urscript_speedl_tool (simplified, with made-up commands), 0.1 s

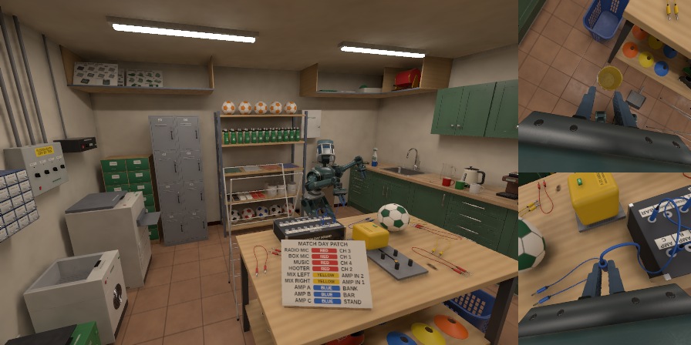R 685 669 1673, 12 73 -68, -98 -1 -19, 13. L 1154 623 2310, 23 90 -36, -84 0 -55, 32. Base. Camera 862, 0 23 97, 100 1 0

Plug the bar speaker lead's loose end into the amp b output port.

right: speedl(in_tool([-0.030, 0.179, -0.052, -0.25, 0.04, 0.30]), a=5)
right: rq_move(255)
left: speedl(in_tool([0.000, 0.000, 0.000, 0.00, 0.00, 0.00]), a=5)
left: rq_move(182)
set_base([0.000, 0.000, 0.00])
